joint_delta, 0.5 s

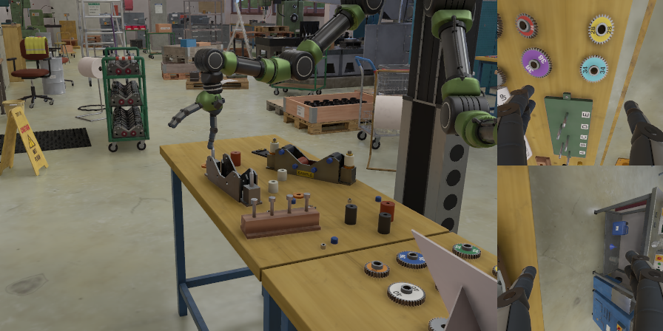R joints -13 48 54 4 -107 5, 781 -55 221, 56 13 -82, 82 9 57, 126, tips 0 -75 146, 12 74 147, -12 74 147. L joints 66 31 71 -38 -106 -75, 261 777 138, 6 14 -99, -100 5 -6, 126, tips 0 75 145, 12 -74 147, -12 -74 147. Torso joints 769. Base. Camera 1155 1409 595, -34 -89 -30, -93 36 0

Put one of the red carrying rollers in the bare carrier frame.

R500500503500497500500i500500500m500500500 L501500503500498498500 T480 B500500500
